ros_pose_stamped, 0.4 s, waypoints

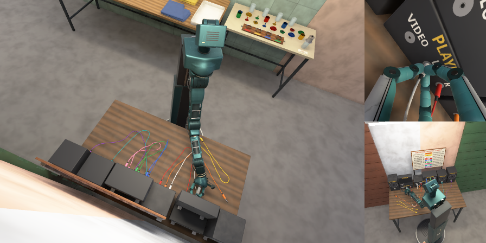R 682 4 47, 85 -37 -38, -17 -87 46, 4, tips 0 -11 151, 5 3 148, -12 7 152. Base. Camera 807 -232 1374, -46 12 -88, 6 99 11
pose: {position: {x: 0.6824, y: 0.0039, z: 0.0471}, orientation: {x: 0.831, y: 0.046, z: 0.495, w: 0.251}}
gripper: {position: 0.0042}
thumb: {thumb_x: 0.0000, thumb_y: -0.0113, thumb_z: 0.1513}
index: {index_x: 0.0051, index_y: 0.0030, index_z: 0.1485}
middle: {middle_x: -0.0120, middle_y: 0.0069, middle_z: 0.1518}
base: {forward: 0.0000, left: 0.0000, turn_left: 0.000}

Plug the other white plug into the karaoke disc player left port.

pose: {position: {x: 0.6912, y: -0.0006, z: 0.0452}, orientation: {x: 0.831, y: 0.045, z: 0.495, w: 0.251}}
gripper: {position: 0.0135}
thumb: {thumb_x: 0.0000, thumb_y: 0.0092, thumb_z: 0.1386}
index: {index_x: -0.0161, index_y: -0.0096, index_z: 0.1320}
middle: {middle_x: 0.0161, middle_y: -0.0091, middle_z: 0.1308}
base: {forward: 0.0002, left: 0.0000, turn_left: -0.001}
